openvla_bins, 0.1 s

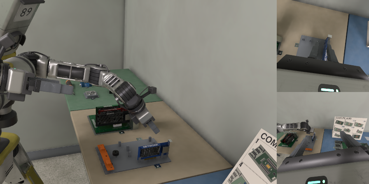R -190 -13 665, 84 14 53, 52 13 -85, 110. L 61 139 1059, 51 67 54, 34 42 -84, 27. Base. Camera 665, 5 -93 -38

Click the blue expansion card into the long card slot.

128 128 128 128 128 128 255 130 136 127 128 128 128 63 128 128 128
